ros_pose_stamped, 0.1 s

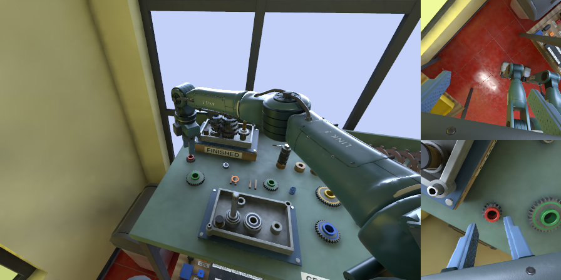R 615 -129 62, 0 0 -100, -98 -18 0, 37. L 320 368 270, -1 0 -100, 0 -100 0, 110. Base. Head -20 38. Camera 111 -30 492, 74 -27 -61, -34 -94 0
right_pose: {position: {x: 0.6150, y: -0.1292, z: 0.0621}, orientation: {x: -0.768, y: 0.640, z: -0.001, w: 0.002}}
right_gripper: {position: 0.0370}
left_pose: {position: {x: 0.3197, y: 0.3678, z: 0.2701}, orientation: {x: 1.000, y: 0.000, z: -0.003, w: 0.001}}
left_gripper: {position: 0.1100}
base: {forward: 0.0000, left: 0.0000, turn_left: 0.000}
head: {pan: -0.350, tilt: 0.659}

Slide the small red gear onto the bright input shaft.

right_pose: {position: {x: 0.6131, y: -0.1309, z: 0.0444}, orientation: {x: -0.768, y: 0.640, z: 0.000, w: 0.002}}
left_pose: {position: {x: 0.3196, y: 0.3678, z: 0.2700}, orientation: {x: 1.000, y: 0.000, z: -0.003, w: 0.001}}
base: {forward: -0.0001, left: -0.0001, turn_left: 0.000}
